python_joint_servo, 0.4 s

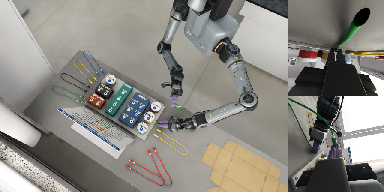R joints 30 -9 -64 94 19 -31 -76, 498 291 904, 71 70 0, 1 -1 100, 4. L joints 99 70 -123 95 -12 18 -103, 605 328 780, 56 -59 -57, 73 69 0, 12. Torso joints 216. Base. Camera 1021 625 2249, -27 -33 -91, -83 56 4
right.servo_j([0.522, -0.161, -1.124, 1.635, 0.338, -0.542, -1.323])
right.gripper.move(0.004)
left.servo_j([1.721, 1.217, -2.139, 1.659, -0.212, 0.320, -1.790])
left.gripper.move(0.012)
torso.move(0.216)
base.move(0.000, 0.000, 0.000)

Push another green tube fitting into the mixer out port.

right.servo_j([0.527, -0.165, -1.121, 1.640, 0.336, -0.552, -1.323])
right.gripper.move(0.000)
left.servo_j([1.734, 1.223, -2.134, 1.665, -0.228, 0.321, -1.788])
left.gripper.move(0.000)
